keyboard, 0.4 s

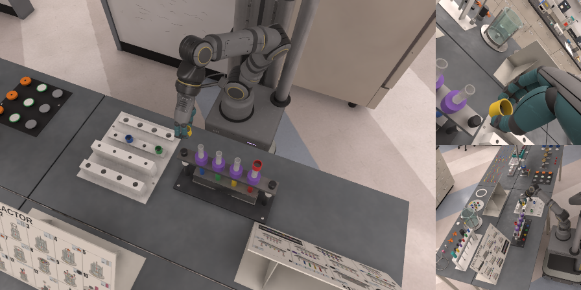R -72 707 455, 0 100 0, -39 0 -92, 19, tips 12 22 105, 20 54 105, 6 54 106. Base. Camera 990, 2 86 50, 100 -2 0

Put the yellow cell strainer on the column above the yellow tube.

> d83 r18 s42 q7 x15
